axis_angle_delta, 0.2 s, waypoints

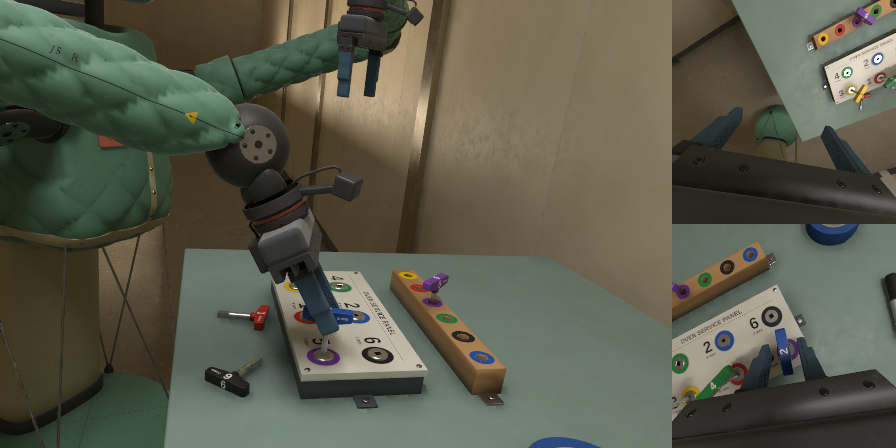R 803 -338 89, 45 20 -87, 41 -91 0, 36. L 639 62 323, 0 0 -100, 0 -100 0, 110. Camera 1025 -849 361, -38 88 -28, 90 43 11

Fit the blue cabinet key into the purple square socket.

right position: 0.1 0.1 0.0; rotation: 0.90 0.06 -0.43 0.6
left position: 0.0 0.0 0.0; rotation: -0.77 -0.63 -0.02 0.1
